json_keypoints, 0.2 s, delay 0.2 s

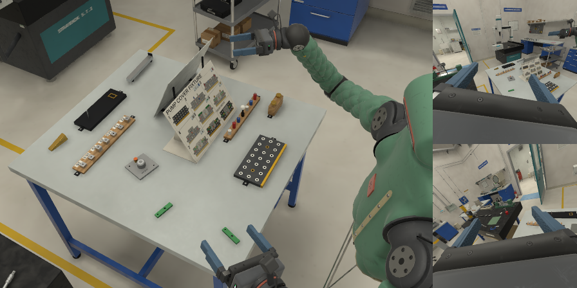R 615 -416 683, 97 25 -7, 23 -95 -20, 110. L 526 312 692, 65 -76 -7, -74 -61 -29, 110. Base. Camera 457 760 1491, 13 -66 -74, -99 -17 -3
{"right": {"points": [499.5, -445.8, 691.9, 600.2, -353.9, 696.5, 630.4, -477.5, 670.1]}, "left": {"points": [447.9, 403.2, 699.9, 478.0, 272.9, 672.6, 573.9, 352.0, 710.8]}, "base": [0.0, 0.0, 0.000]}

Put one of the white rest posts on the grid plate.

{"right": {"points": [501.1, -454.2, 688.9, 601.7, -362.2, 693.7, 632.0, -485.7, 666.8]}, "left": {"points": [449.5, 394.6, 701.6, 479.6, 264.5, 673.7, 575.5, 343.4, 712.3]}, "base": [-1.1, 10.7, 0.015]}
